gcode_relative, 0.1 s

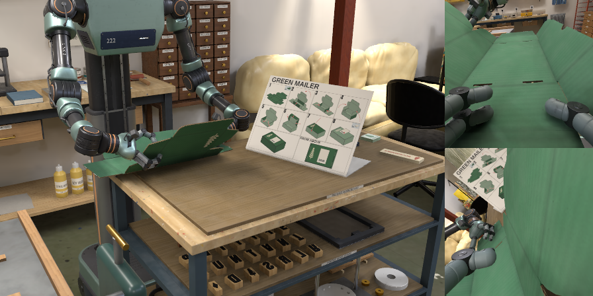R 561 -120 106, 8 95 -30, 74 -26 -62, 45, tips 0 -32 129, 12 31 131, -12 30 131. L 397 130 27, 8 -97 -24, -99 -5 -14, 54, tips 0 36 134, 12 -35 135, -12 -34 134. Base. Camera 1882 -805 636, -77 55 -33, 58 82 0

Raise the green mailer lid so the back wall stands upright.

T1 G91 G1 X-6.1 Y-1.2 Z1.8 A0.3 B-3.6 C1.8 S45.0
T2 G91 G1 X0.0 Y0.0 Z0.0 A0.0 B0.0 C0.0 S55.8
T2 M100 (middle) 0.0 -0.9 0.7
